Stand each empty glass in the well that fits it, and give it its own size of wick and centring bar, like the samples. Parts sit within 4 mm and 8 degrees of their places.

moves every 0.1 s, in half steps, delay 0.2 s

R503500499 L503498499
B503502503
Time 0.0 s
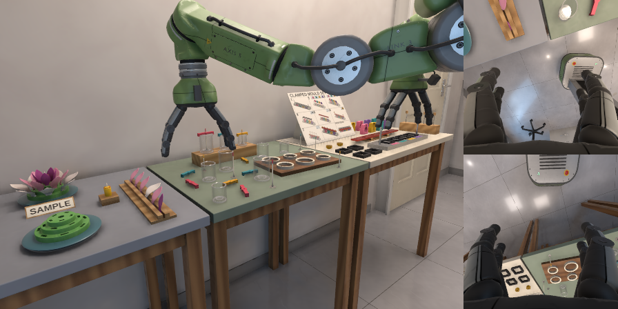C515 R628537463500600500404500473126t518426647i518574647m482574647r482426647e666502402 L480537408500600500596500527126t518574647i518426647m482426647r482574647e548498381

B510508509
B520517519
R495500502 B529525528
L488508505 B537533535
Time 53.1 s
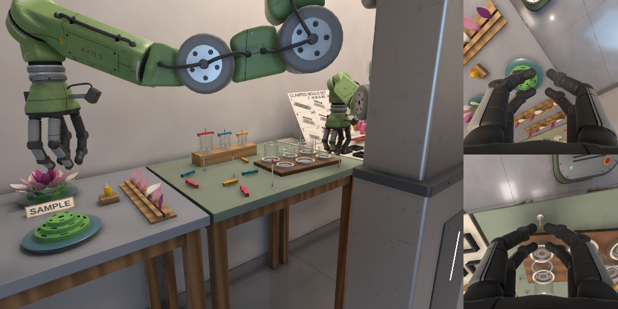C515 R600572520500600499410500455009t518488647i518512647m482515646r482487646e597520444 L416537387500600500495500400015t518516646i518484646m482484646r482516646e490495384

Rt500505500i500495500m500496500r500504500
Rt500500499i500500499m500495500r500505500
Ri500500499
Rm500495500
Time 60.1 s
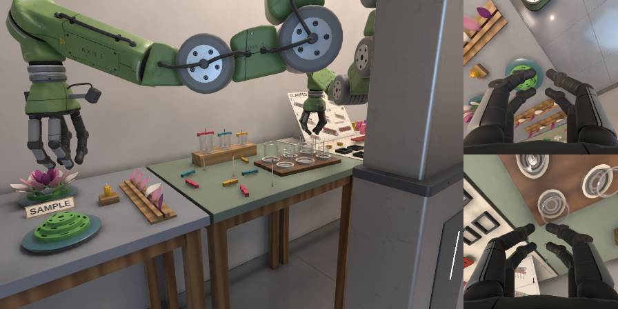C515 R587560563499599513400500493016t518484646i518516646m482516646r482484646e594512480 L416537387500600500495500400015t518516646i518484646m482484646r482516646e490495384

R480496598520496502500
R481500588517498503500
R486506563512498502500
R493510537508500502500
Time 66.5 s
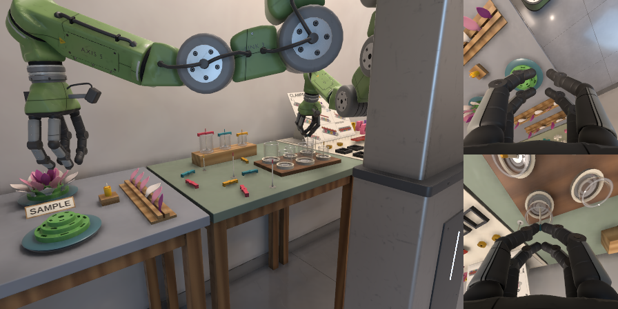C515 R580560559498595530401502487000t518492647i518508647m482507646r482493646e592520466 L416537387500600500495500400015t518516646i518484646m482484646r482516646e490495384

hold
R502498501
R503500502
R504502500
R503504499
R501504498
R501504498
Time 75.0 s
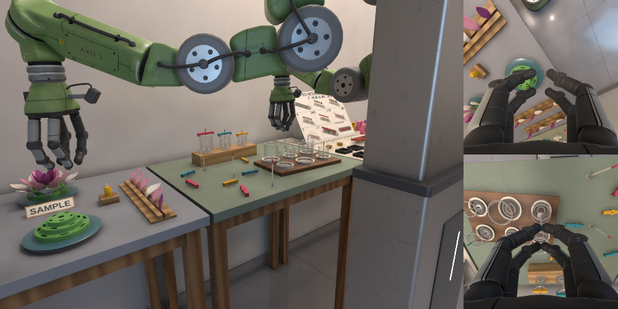C515 R546546516501600499417500445000t518494647i518510647m482507646r482493646e585509455 L416537387500600500495500400015t518516646i518484646m482484646r482516646e490495384

R503546499500500500500
R503524499
hold
R501500498
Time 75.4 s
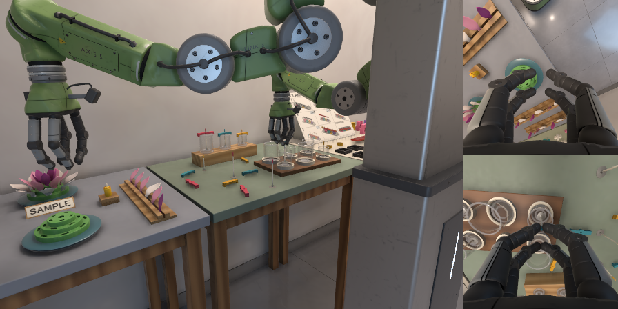C515 R546560515501600498417500444000t518494647i518510647m482507646r482493646e586517454 L416537387500600500495500400015t518516646i518484646m482484646r482516646e490495384

hold
hold
hold
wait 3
R504500500
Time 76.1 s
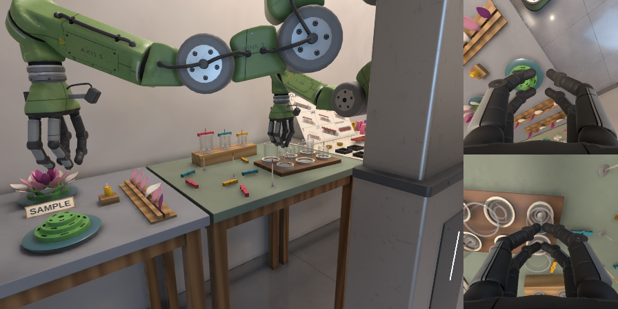C515 R545561515501600498417500444000t518494647i518510647m482507646r482493646e586518454 L416537387500600500495500400015t518516646i518484646m482484646r482516646e490495384

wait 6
R504498500
hold
R505502498
R504504497
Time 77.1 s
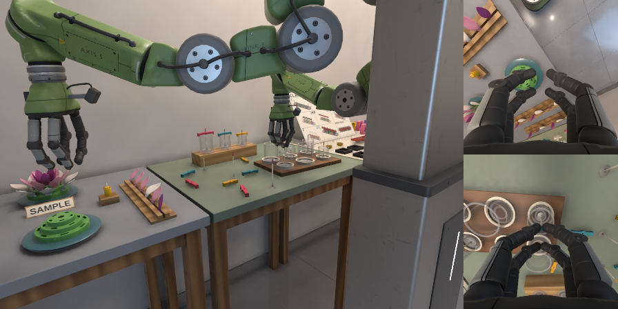C515 R546561515501600498417500444000t518494647i518510647m482507646r482493646e586518454 L416537387500600500495500400015t518516646i518484646m482484646r482516646e490495384

R503504499
R502502501
R503502499
hold
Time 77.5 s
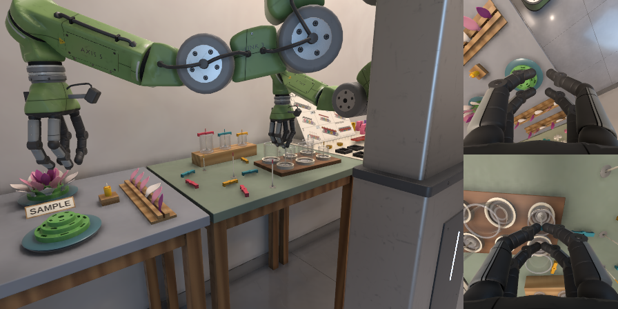C515 R546562515501600498417500444000t518494647i518510647m482507646r482493646e587518454 L416537387500600500495500400015t518516646i518484646m482484646r482516646e490495384

hold
hold
Rt500501499i500498499m500499499r500501499
Rt500501500i500499500m500499500r500501500
Rt500499500i500501500m500501500r500499500
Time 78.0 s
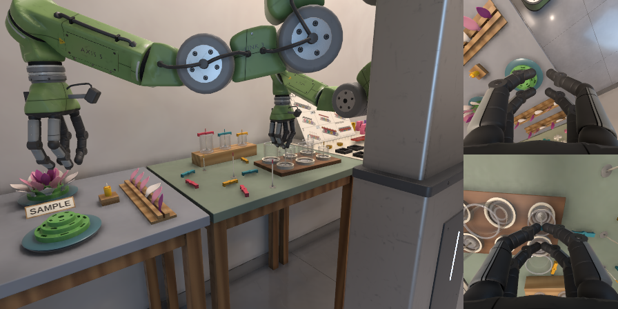C515 R546563515501600498417500444000t518494647i518510647m482507646r482493646e587518454 L416537387500600500495500400015t518516646i518484646m482484646r482516646e490495384

Rt500498500i500502500m500502500r500498500
Rt500497500i500503500m500503500r500497500
Rt500497500i500503500m500503500r500497500
Rt500493500i500505500m500506500r500494500
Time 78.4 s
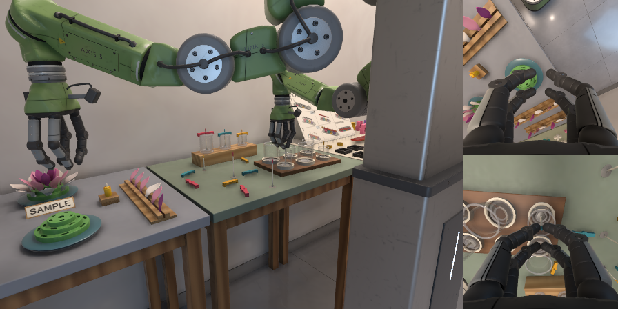C515 R546563515501600498417500444003t518492647i518511647m482508646r482492646e587518454 L416537387500600500495500400015t518516646i518484646m482484646r482516646e490495384

Ri500503499
Ri500501499
Rt500499499
hold
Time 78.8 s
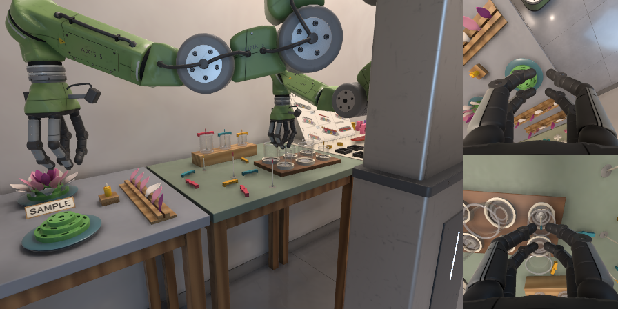C515 R546563515501600498417500444012t518487647i518515647m482512646r482488646e587518454 L416537387500600500495500400015t518516646i518484646m482484646r482516646e490495384

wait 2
R501482498t500499500i500501500m500502500r500499500
R497466489500498500500
R485468464500490500500m500501500
R471480436500480500500
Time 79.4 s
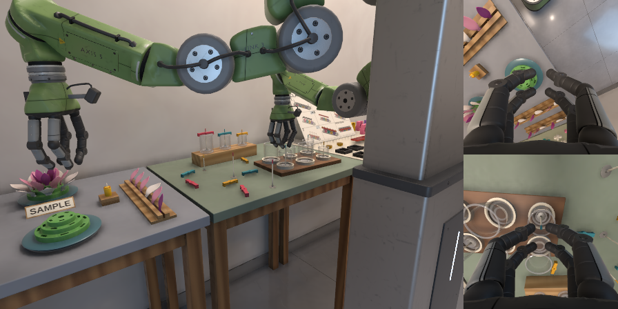C515 R546561515501600498417500444015t518484646i518515646m482515646r482485646e587518454 L416537387500600500495500400015t518516646i518484646m482484646r482516646e490495384

R462490412502470501500
R457494401501464503500
R456498398499462502500
R455500400499464502500e516490472 Le500502500
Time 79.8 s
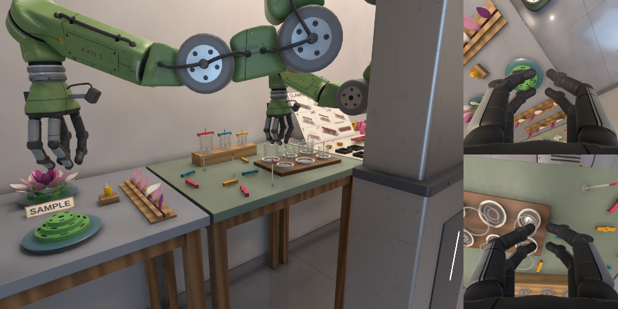C515 R540557504501600500425501434017t518484646i518516646m482516646r482484646e588516448 L416537387500600500495500400015t518516646i518484646m482484646r482516646e490495384

R457502405499466502500
R462506415499470502500
R475510438499478502500
R486512463499486502500
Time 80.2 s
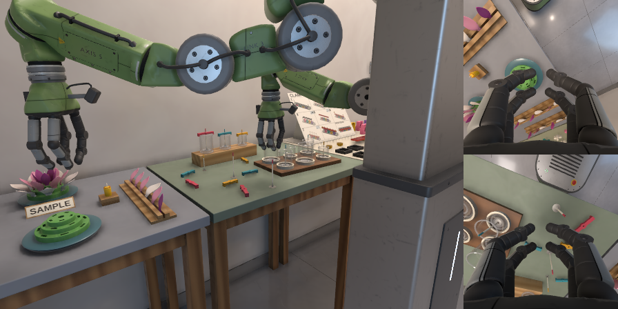C515 R530556483501600501445501416017t518484646i518516646m482516646r482484646e592515442 L416537387500600500495500400015t518516646i518484646m482484646r482516646e490495384

R495510484
hold
hold
R503498499
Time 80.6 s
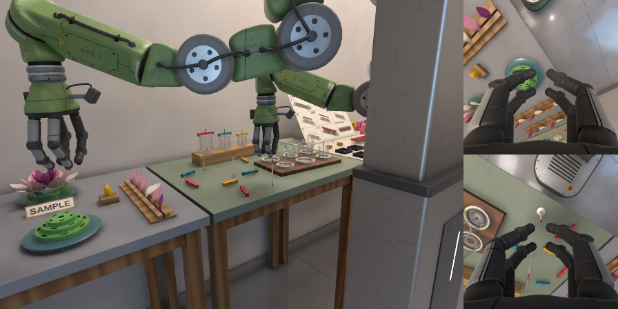C515 R526559474500600501455501411017t518484646i518516646m482516646r482484646e593517440 L416537387500600500495500400015t518516646i518484646m482484646r482516646e490495384

hold
hold
hold
R504514497e500516500
R505528498498500499500
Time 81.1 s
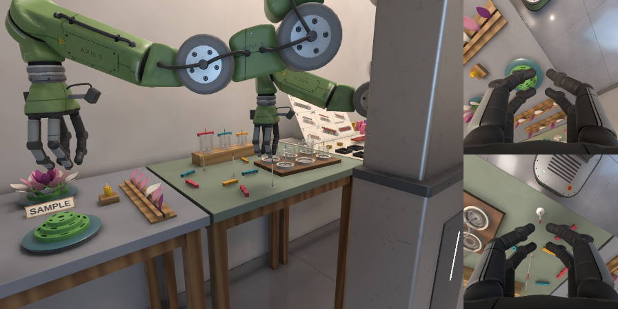C515 R526559474500600500455500411017t518484646i518516646m482516646r482484646e593517440 L416537387500600500495500400015t518516646i518484646m482484646r482516646e490495384

R505532498
R503522499
R503514499
hold
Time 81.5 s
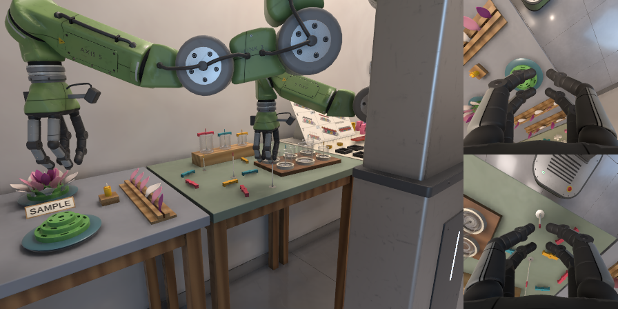C515 R526564473501600499455500411017t518484646i518516646m482516646r482484646e593520440 L416537387500600500495500400015t518516646i518484646m482484646r482516646e490496384

hold
hold
Rt500504500i500496500m500495500r500505500
R504498500
Rt500504500i500496500m500495500r500505500
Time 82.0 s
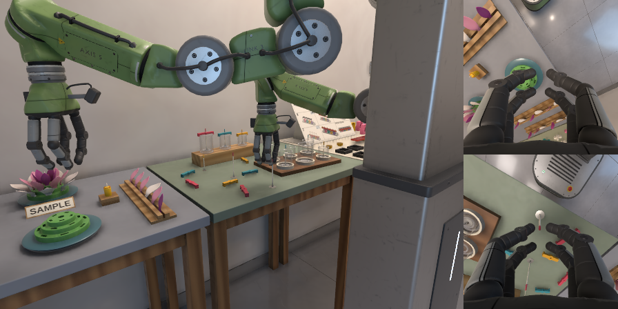C515 R526565473501600500455500411016t518484646i518516646m482516646r482484646e593521440 L416537387500600500495500400015t518516646i518484646m482484646r482516646e490496384

Rt500504500i500496500m500495500r500505500
Rt500504500i500496500m500495500r500505500
Rt500504500i500496500m500495500r500505500
Rt500504500i500496500m500495500r500504500
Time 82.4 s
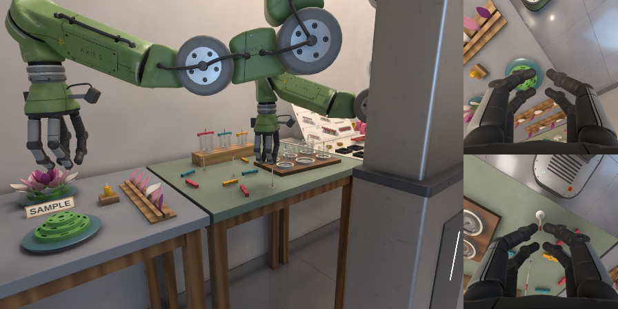C515 R527565473501600500455500411006t518490646i518511646m482509647r482491647e593521440 L416537387500600500495500400015t518516646i518484646m482484646r482516646e490496384

Rt500502500i500498500
Rt500501499i500497498m500497498r500503498
Ri500497498
Rt500503499i500496499m500496498r500505498
hold
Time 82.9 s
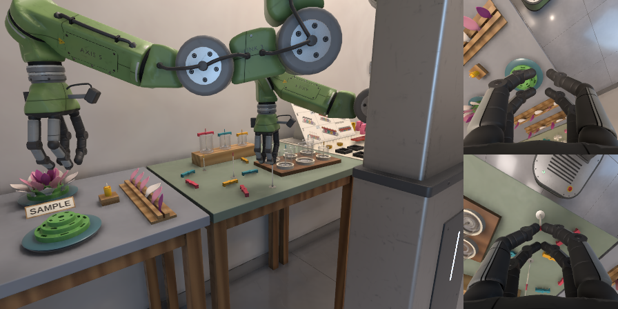C515 R527565473501600500455500411001t518492647i518509646m482506647r482493647e593521440 L416537387500600500495500400015t518516646i518484646m482484646r482516646e490496384

hold
hold
hold
R503474502499504502500
R504446505499510502500
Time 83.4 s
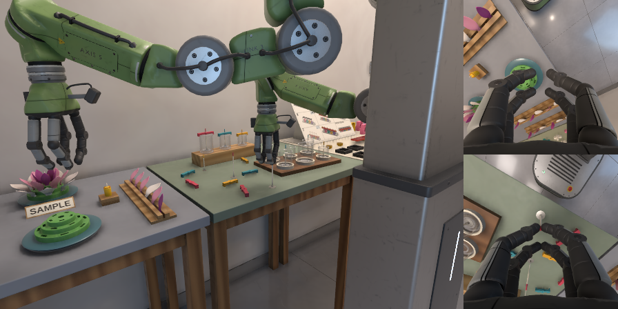C515 R527565473501600500455500411000t518492647i518509647m482507647r482494647e593521440 L416537387500600500495500400015t518516646i518484646m482484646r482516646e490496384

R506424515500518500500
R510416528501522498500
R515418547500526500500
R520430559500526500500
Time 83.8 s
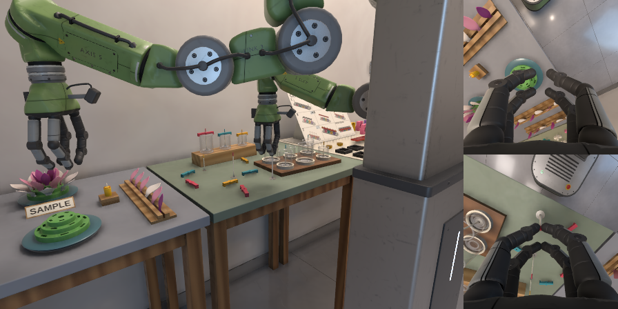C515 R527558474500600499451499413000t518492647i518509647m482507647r482494647e592516441 L416537387500600500495500400015t518516646i518484646m482484646r482516646e490496384

R525444574500526500500
R533456585501526498500
R542468590501528498500
R550478592500530500500
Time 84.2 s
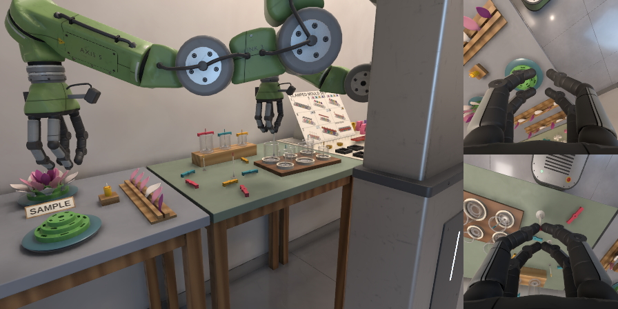C515 R531540487500600499433499425000t518492647i518509647m482507647r482494647e589506444 L416537387500600500495500400015t518516646i518484646m482484646r482516646e490496384

R560488590502530501500e498482529 Le500502500
R570494584503530499500
R579496576503528499500
R585498570501528498500
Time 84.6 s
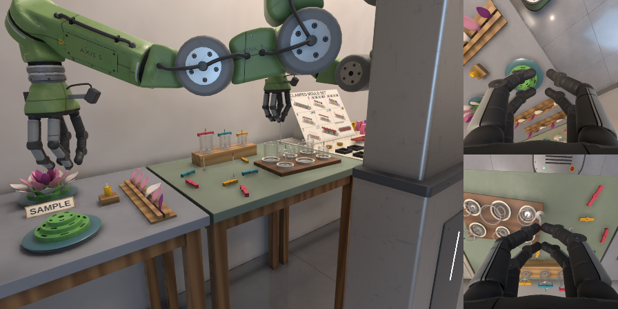C515 R539536504500600498421499439000t518492647i518509647m482507647r482494647e587500451 L416537387500600500495500400015t518516646i518484646m482484646r482516646e490496384

R586502564501528498500
R584506556503526499500
R569514541503520499500
R547524526501514498500
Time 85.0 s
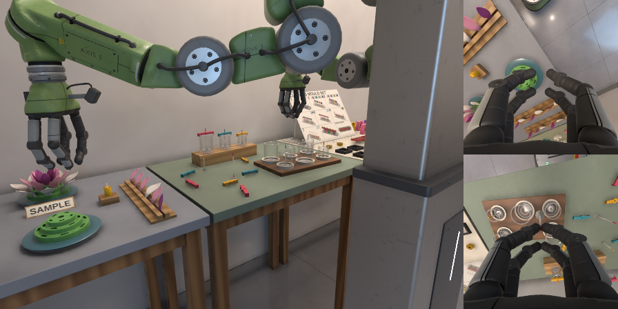C515 R558535521500600499409499459000t518492647i518509647m482507647r482494647e588499456 L416537387500600500495500400015t518516646i518484646m482484646r482516646e490496384

R524544511e503526502
R508560502e505526491
R501570498
R500568500
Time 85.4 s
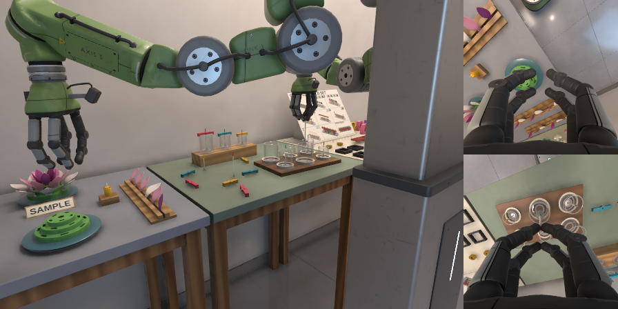C515 R568541528500600499405500469000t518492647i518509647m482507647r482494647e590502459 L416537387500600500495500400015t518516646i518484646m482484646r482516646e490496384

R501560498
R501544498
R501522498
hold
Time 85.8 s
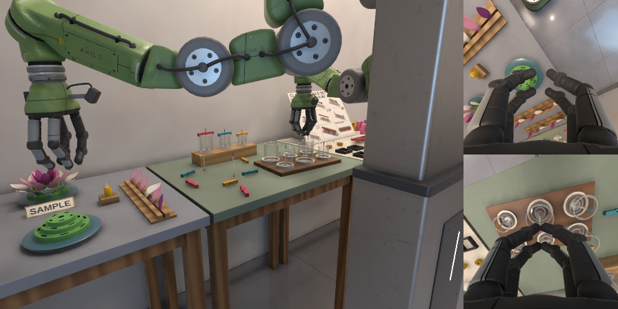C515 R568555528500600499405500469000t518492647i518509647m482507647r482494647e591510457 L416537387500600500495500400015t518516646i518484646m482484646r482516646e490496384

R503500499
hold
hold
hold
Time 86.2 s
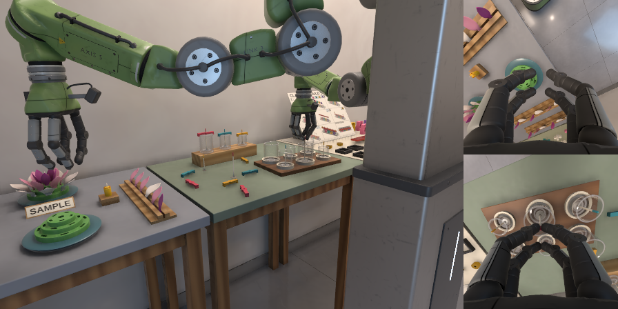C515 R568558528500600499405500469000t518492647i518509647m482507647r482494647e591511456 L416537387500600500495500400015t518516646i518484646m482484646r482516646e490496384

hold
R504498497
hold
R502500497
R502504497
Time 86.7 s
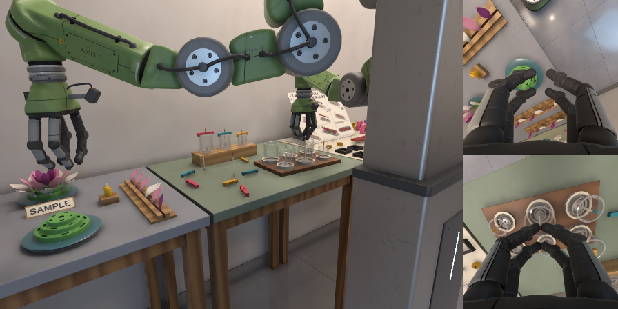C515 R569558528500600499405500469000t518492647i518509647m482507647r482494647e591511456 L416537387500600500495500400015t518516646i518484646m482484646r482516646e490496384

hold
R503504499
hold
hold
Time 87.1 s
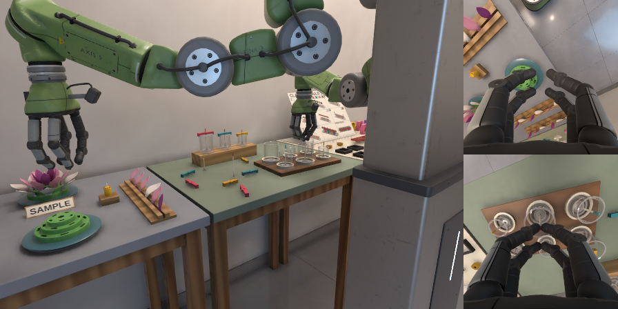C515 R569559527500600499405500469000t518492647i518509647m482507647r482494647e591512456 L416537387500600500495500400015t518516646i518484646m482484646r482516646e490496384

hold
Rt500501499i500498499m500498499r500502499
Rt500501500i500499500m500499500r500501500
Rt500499500i500501500m500501500r500499500
Rt500498500i500502500m500502500r500498500
Rt500497500i500503500m500503500r500497500
Rt500497500i500503500m500503500r500497500
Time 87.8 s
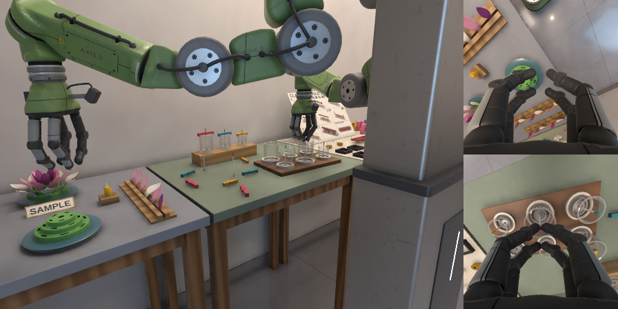C515 R569559527500600499405500469003t518491647i518510647m482508647r482493647e591512456 L416537387500600500495500400015t518516646i518484646m482484646r482516646e490496384

Rt500495500i500505500m500506500r500493500
hold
hold
Ri500501500
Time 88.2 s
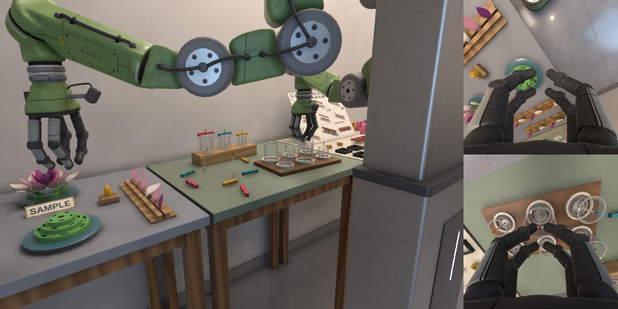C515 R569559527500600499405500469010t518487647i518513647m482511647r482489647e591512456 L416537387500600500495500400015t518516646i518484646m482484646r482516646e490496384

hold
hold
R499482497t500499500m500501500r500499500
R493468496
R470472488500494500500
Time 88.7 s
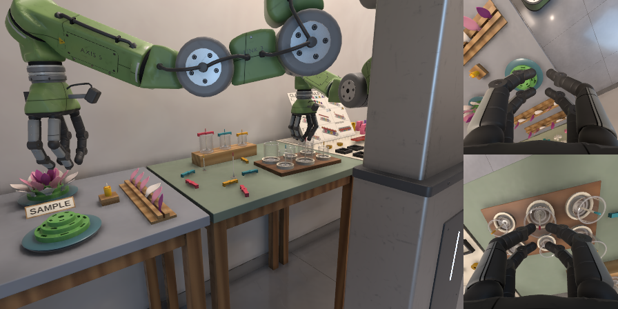C515 R569559527500600499405500469015t518485647i518515647m482515647r482485647e591512456 L416537387500600500495500400015t518516646i518484646m482484646r482516646e490496384

R442484477500486500500
R419494469500478500500
R406498464502472501500
R401502461501470503500
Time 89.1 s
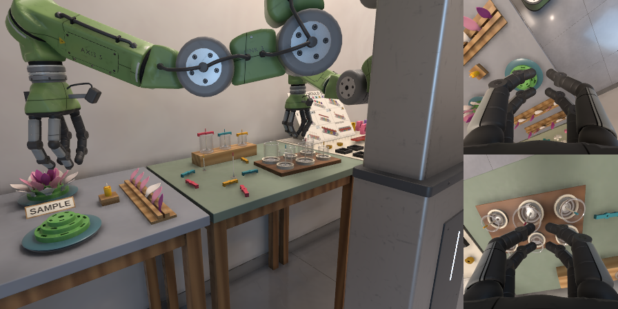C515 R562554525500600499406500465015t518484647i518515647m482515647r482484647e590510456 L416537387500600500495500400015t518516646i518484646m482484646r482516646e490496384

R400502463499472502500
R400502463499472502500
R398502462499470502500
R401504461499470502500
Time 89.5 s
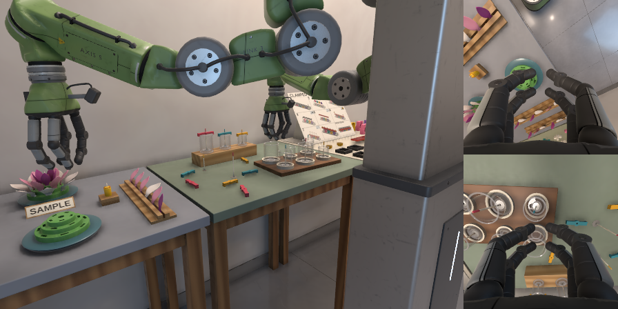C515 R538554517501600500417501445015t518484647i518515647m482516647r482484647e584510456 L416537387500600500495500400015t518516646i518484646m482484646r482516646e490496384

R401504461501472503500
R400504463501472503500e449490510
R400504463501472503500e444486510
R408504465501474503500
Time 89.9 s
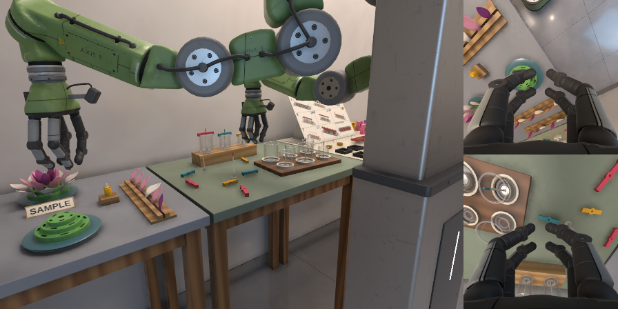C515 R519555510501600500429501430015t518484647i518515647m482516647r482484647e574510459 L416537387500600500495500400015t518516646i518484646m482484646r482516646e490496384

R421508470499476502500
R444510481499482502500
R467512489501490503500
R488508493
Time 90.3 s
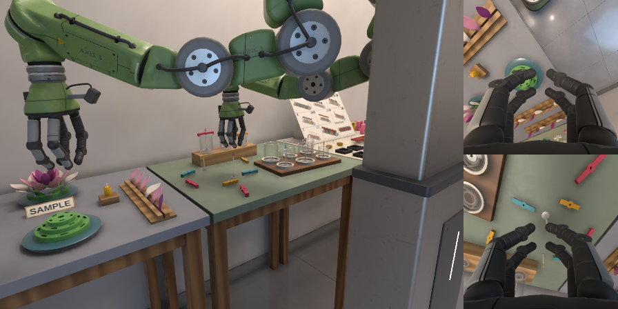C515 R497557502501600500445501417015t518484647i518515647m482516647r482484647e562507461 L416537387500600500495500400015t518516646i518484646m482484646r482516646e490496384

hold
hold
hold
R502500501
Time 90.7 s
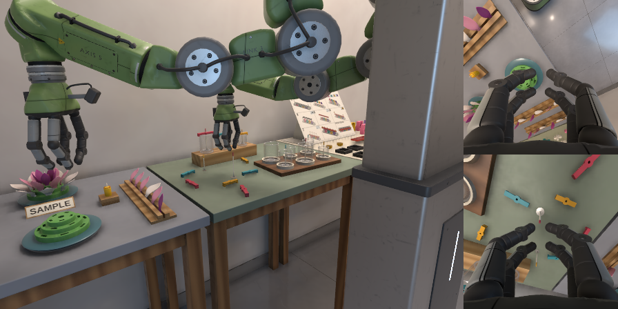C515 R494559501500600500447501415015t518484647i518515647m482516647r482484647e560507461 L416537387500600500495500400015t518516646i518484646m482484646r482516646e490496384

hold
hold
hold
R505512498499498502500
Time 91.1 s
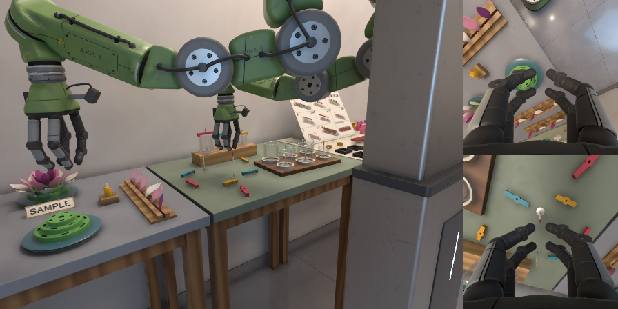C515 R494559501500600500447500415015t518484647i518515647m482516647r482484647e560507461 L416537387500600500495500400015t518516646i518484646m482484646r482516646e490496384

R508528498
R507532499
R504524500500500500500
R503512499
hold
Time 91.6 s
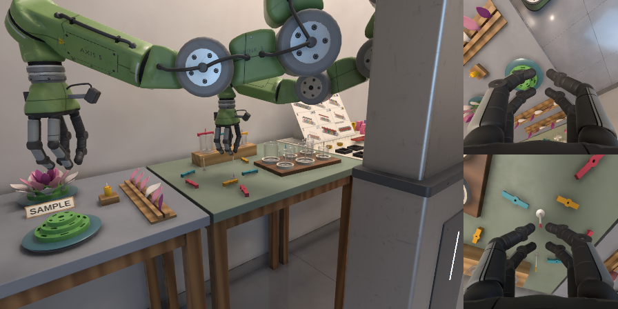C515 R495563501500600500448500415015t518484647i518515647m482516647r482484647e561509461 L416537387500600500495500400015t518516646i518484646m482484646r482516646e490496384

hold
hold
Rt500506500i500494500m500494500r500506500
hold
Rt500506499i500494499m500494499r500506499
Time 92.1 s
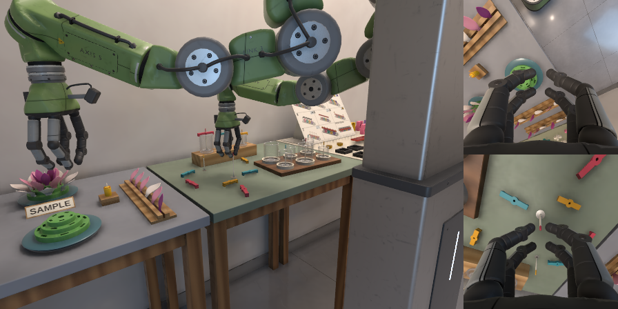C515 R495565501500600500448500415015t518484647i518515647m482515647r482484647e561510460 L416537387500600500495500400015t518516646i518484646m482484646r482516646e490496384

Rt500506499i500493499m500493499r500507499
Rt500505500
Rt500499500i500499500m500496500r500505500
Rt500501499i500496498m500498499r500502499
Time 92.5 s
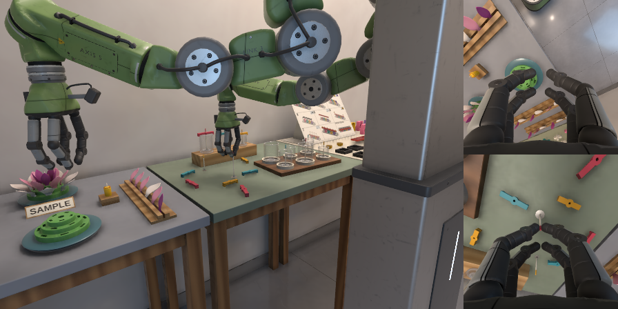C515 R495565501500600500448500415001t518492647i518509647m482507647r482492647e561510460 L416537387500600500495500400015t518516646i518484646m482484646r482516646e490496384

hold
Rt500505498i500495498m500496498r500503498
Rt500504499i500496499
hold
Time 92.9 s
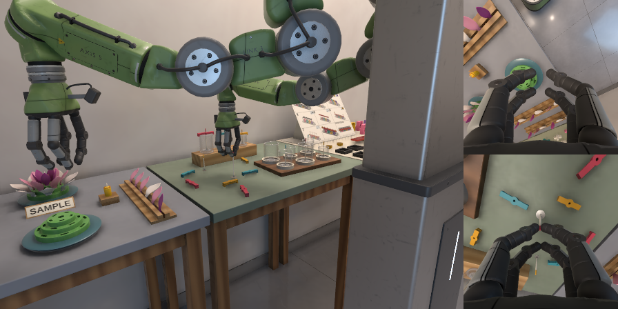C515 R495565501500600500448500415001t518491647i518508647m482507647r482493647e561510460 L416537387500600500495500400015t518516646i518484646m482484646r482516646e490496384

Rm500497499
hold
R503486502500502500500
R507462504500504500500
R517442511500510500500
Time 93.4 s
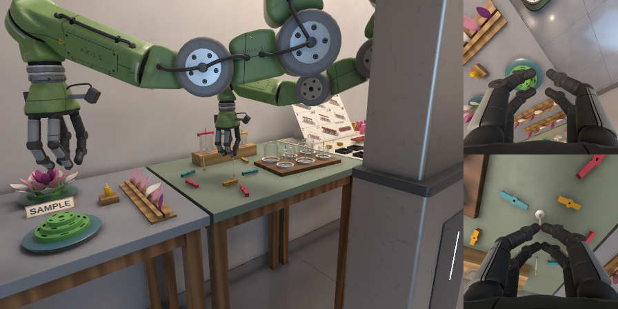C515 R495565501500600500448500415000t518492647i518508647m482506646r482493646e561510460 L416537387500600500495500400015t518516646i518484646m482484646r482516646e490496384

R530430524500516500500
R548430538500518500500
R561436550500520500500
R572446560498522499500
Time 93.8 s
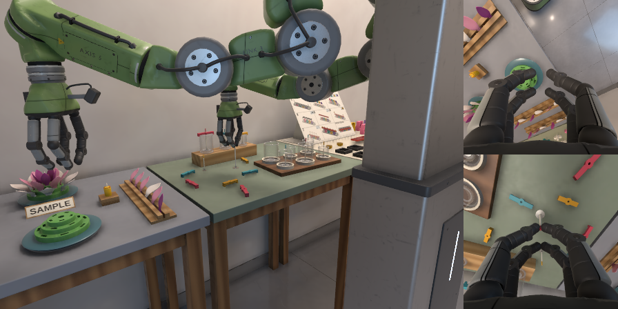C515 R497557503500600500443500418000t518492647i518508647m482506647r482493646e562506461 L416537387500600500495500400015t518516646i518484646m482484646r482516646e490496384

R576456565498524499500
R578464566499524497500
R579468567501522498500
R578474566501522498500
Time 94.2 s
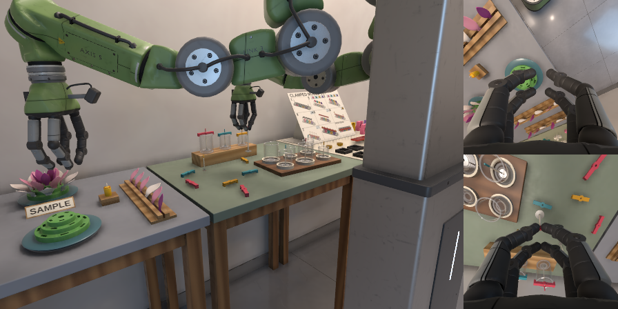C515 R512543515499600499430499429000t518492647i518508647m482506647r482493646e567501465 L416537387500600500495500400015t518516646i518484646m482484646r482516646e490496384

R575478562501520498500
R564488554501518498500e517486523
R548506538500512500500e513496518
R529528523500508500500e510510506
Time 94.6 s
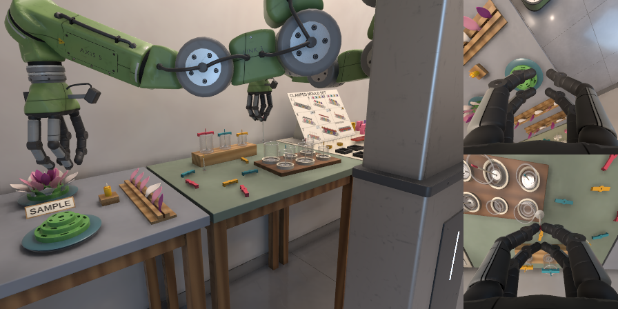C515 R526538527499600500420499439000t518492647i518508647m482506647r482493646e573498470 L416537387500600500495500400015t518516646i518484646m482484646r482516646e490496384

R511550509
R503564499
R501570498
R501564498
